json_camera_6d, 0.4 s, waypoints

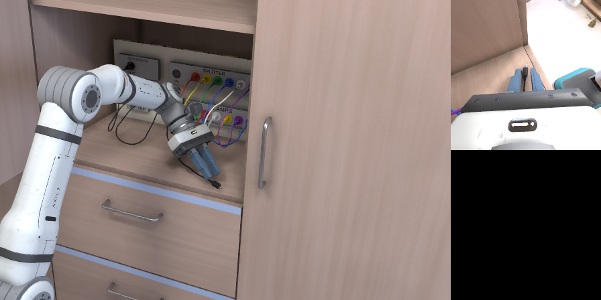R -36 56 1318, 53 84 -14, -66 30 -69, 20. Base. Camera 655, 5 -90 -43
{"arm": {"position": [-0.036, 0.056, 1.318], "rotation": [0.532, -0.456, -0.713, -0.663, 0.298, -0.686], "gripper": 0.020}, "base": [0.000, 0.000, 0.000]}

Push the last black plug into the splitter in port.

{"arm": {"position": [-0.028, 0.075, 1.323], "rotation": [0.492, -0.441, -0.751, -0.728, 0.265, -0.632], "gripper": 0.020}, "base": [0.000, 0.000, 0.000]}
